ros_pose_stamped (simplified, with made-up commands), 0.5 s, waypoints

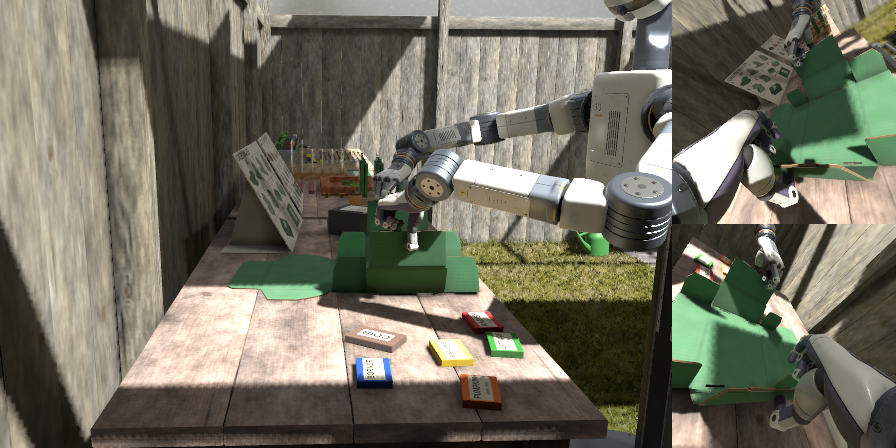R 585 -173 123, 16 24 -96, 51 81 28, 33, tips 14 13 108, 16 78 108, 6 44 74, -10 41 67, -22 39 60. L 608 136 124, 12 -26 -96, -38 88 -29, 33, tips 14 -13 108, 16 -79 107, 6 -44 74, -10 -41 67, -22 -39 60. Base. Camera 789 1378 428, -4 -98 -21, -100 4 0
right_pose: {position: {x: 0.5846, y: -0.1729, z: 0.1233}, orientation: {x: 0.274, y: 0.951, z: 0.137, w: 0.044}}
right_gripper: {position: 0.0327}
right_thumb: {thumb_x: 0.0136, thumb_y: 0.0133, thumb_z: 0.1077}
right_index: {index_x: 0.0158, index_y: 0.0784, index_z: 0.1078}
right_middle: {middle_x: 0.0061, middle_y: 0.0437, middle_z: 0.0744}
right_ring: {ring_x: -0.0097, ring_y: 0.0408, ring_z: 0.0669}
right_little: {little_x: -0.0215, little_y: 0.0392, little_z: 0.0599}
left_pose: {position: {x: 0.6079, y: 0.1360, z: 0.1242}, orientation: {x: -0.199, y: 0.969, z: -0.143, w: 0.031}}
left_gripper: {position: 0.0326}
left_thumb: {thumb_x: 0.0135, thumb_y: -0.0134, thumb_z: 0.1078}
left_index: {index_x: 0.0158, index_y: -0.0786, index_z: 0.1074}
left_middle: {middle_x: 0.0061, middle_y: -0.0435, middle_z: 0.0739}
left_ring: {ring_x: -0.0098, ring_y: -0.0410, ring_z: 0.0666}
left_little: {little_x: -0.0216, little_y: -0.0393, little_z: 0.0599}
base: {forward: 0.0000, left: 0.0000, turn_left: 0.000}

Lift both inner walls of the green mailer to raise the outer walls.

right_pose: {position: {x: 0.5900, y: -0.1201, z: 0.1165}, orientation: {x: 0.276, y: 0.950, z: 0.140, w: 0.042}}
right_gripper: {position: 0.0287}
right_thumb: {thumb_x: 0.0176, thumb_y: 0.0175, thumb_z: 0.1066}
right_index: {index_x: 0.0153, index_y: 0.0788, index_z: 0.1073}
right_middle: {middle_x: 0.0060, middle_y: 0.0437, middle_z: 0.0745}
right_ring: {ring_x: -0.0097, ring_y: 0.0403, ring_z: 0.0665}
right_little: {little_x: -0.0210, little_y: 0.0391, little_z: 0.0601}
left_pose: {position: {x: 0.6049, y: 0.0836, z: 0.1171}, orientation: {x: -0.201, y: 0.968, z: -0.145, w: 0.028}}
left_gripper: {position: 0.0288}
left_thumb: {thumb_x: 0.0176, thumb_y: -0.0165, thumb_z: 0.1067}
left_index: {index_x: 0.0154, index_y: -0.0782, index_z: 0.1078}
left_middle: {middle_x: 0.0061, middle_y: -0.0435, middle_z: 0.0740}
left_ring: {ring_x: -0.0098, ring_y: -0.0404, ring_z: 0.0661}
left_little: {little_x: -0.0214, little_y: -0.0393, little_z: 0.0599}
